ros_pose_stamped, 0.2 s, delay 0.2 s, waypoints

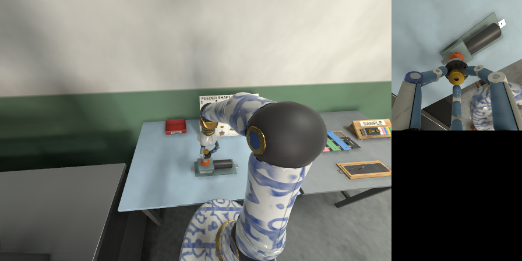R 425 104 183, 0 0 -100, -86 -52 0, 42, tips 0 -29 146, 25 14 146, -25 14 146. Base. Camera 21 152 744, 70 1 -71, 1 -100 0
pose: {position: {x: 0.4248, y: 0.1037, z: 0.1827}, orientation: {x: -0.871, y: 0.492, z: -0.001, w: 0.001}}
gripper: {position: 0.0422}
thumb: {thumb_x: 0.0000, thumb_y: -0.0294, thumb_z: 0.1463}
index: {index_x: 0.0253, index_y: 0.0144, index_z: 0.1464}
middle: {middle_x: -0.0250, middle_y: 0.0143, middle_z: 0.1462}
base: {forward: 0.0000, left: 0.0000, turn_left: 0.000}

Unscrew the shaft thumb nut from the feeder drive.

pose: {position: {x: 0.4254, y: 0.1040, z: 0.1837}, orientation: {x: -0.872, y: 0.489, z: -0.002, w: 0.002}}
gripper: {position: 0.0198}
thumb: {thumb_x: 0.0000, thumb_y: -0.0171, thumb_z: 0.1464}
index: {index_x: 0.0145, index_y: 0.0079, index_z: 0.1464}
middle: {middle_x: -0.0142, middle_y: 0.0088, middle_z: 0.1462}
base: {forward: 0.0001, left: -0.0002, turn_left: 0.000}
